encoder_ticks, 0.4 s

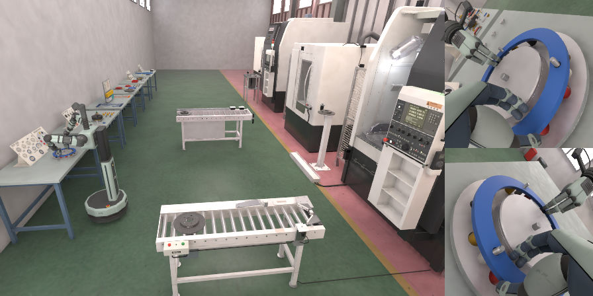R joints 128 27 -9 98 -30 -40 -100, 446 -259 896, -2 -1 -100, -3 100 0, 29, tips 13 18 104, 20 60 105, 6 60 105, -9 36 48. L joints 109 19 53 100 19 -16 -89, 445 -27 903, -2 0 -100, -2 100 0, 29, tips 12 -18 104, 20 -60 106, 5 -60 106, -8 -36 47. Torso joints 737. Base. Camera -1189 3054 2307, -12 -91 -41, -99 12 1
3506,2357,1947,3161,1701,1588,913,29,13,18,104,20,60,105,6,60,105,-9,36,48,3289,2261,2653,3191,2263,1864,1033,29,12,-18,104,20,-60,106,5,-60,106,-8,-36,47,737,0,0,2048

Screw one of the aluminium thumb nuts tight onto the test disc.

3592,2369,1924,3201,1715,1583,964,33,13,16,104,20,62,105,5,62,105,-9,35,52,3369,2310,2685,3232,2305,1806,1057,35,12,-15,104,20,-63,105,5,-63,105,-8,-34,54,738,0,0,2048
